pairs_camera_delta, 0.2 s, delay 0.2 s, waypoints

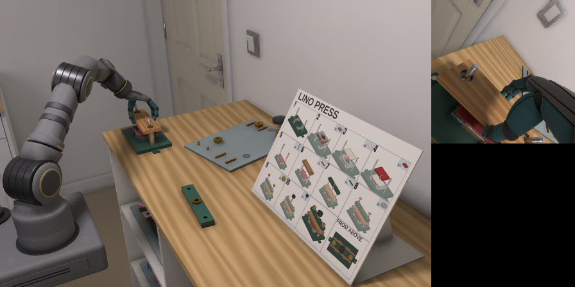R -242 -82 1664, 9 92 39, 92 -23 33, 55, tips 13 6 104, 20 74 105, 6 74 105. Base. Camera 1652, -7 -90 -43

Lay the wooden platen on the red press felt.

position x=+0 y=+18 z=+8 rotation rx=+0.0 ry=-0.4 rz=-0.2 grip=-15 thumb thumb_x=+0 thumb_y=+4 thumb_z=+0 index index_x=+0 index_y=-2 index_z=+0 middle middle_x=+0 middle_y=-1 middle_z=+0 | base forward=+0 left=-1 turn_left=+0.0
